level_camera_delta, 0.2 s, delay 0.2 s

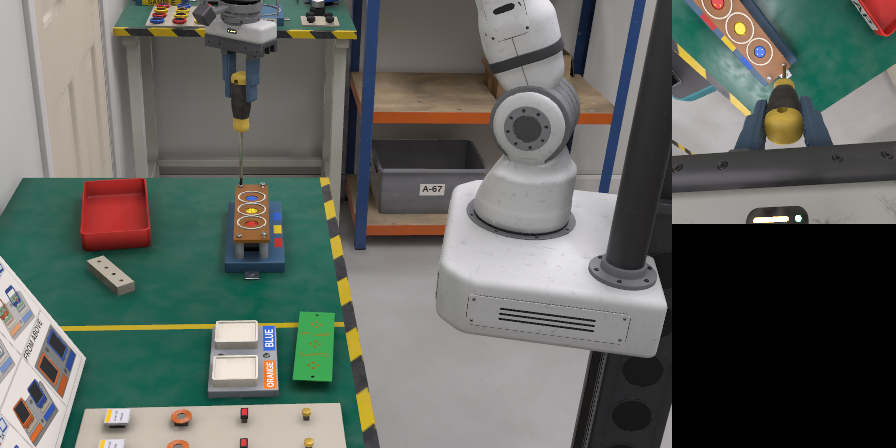R -141 462 1392, -1 100 1, -87 -1 49, 31. Base. Camera 691, 2 45 89, 100 -4 0

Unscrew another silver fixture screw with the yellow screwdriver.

R499503501500425500469 B500500500
